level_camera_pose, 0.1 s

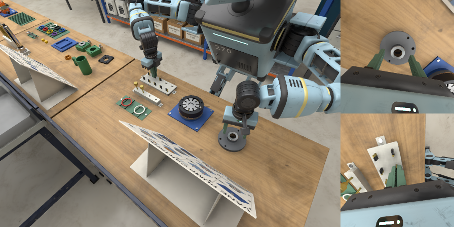R -136 669 829, 0 100 0, 63 0 78, 3. L 211 645 413, 0 100 -1, -94 0 35, 66. Base. Camera 1522, -5 77 63, 100 7 0
R466667457500600500563500578003 L553661353500600499406500535066 B500500500

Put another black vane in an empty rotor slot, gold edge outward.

R466667457500600500563500578000
